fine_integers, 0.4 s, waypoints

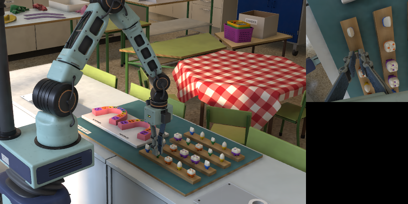R 434 -46 61, -1 -1 -100, 100 -1 -1, 11. Base. Camera -650 -1184 882, 63 68 -37, 74 -67 2
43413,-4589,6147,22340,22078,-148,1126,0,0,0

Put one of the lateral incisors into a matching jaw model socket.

44359,-2057,11787,21771,22617,-92,754,4,-4,1
